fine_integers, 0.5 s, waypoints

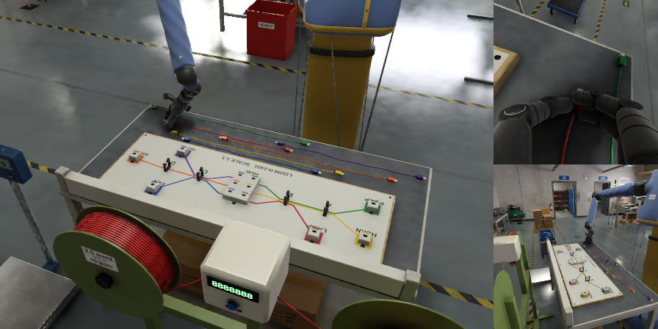R 331 -799 12, -15 -56 -82, -99 3 16, 3, tips 0 -16 159, 15 3 157, -15 16 160. Base. Camera 1975 -197 1184, -76 -10 -64, -13 99 0
33090,-79886,1210,18398,-18066,4009,257,0,-1551,15868,1517,345,15675,-1517,1565,16020,0,0,0

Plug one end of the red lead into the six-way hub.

34012,-79060,5492,18417,-18062,3983,0,0,-374,15237,1517,-47,15570,-1517,96,15360,39,-21,-3
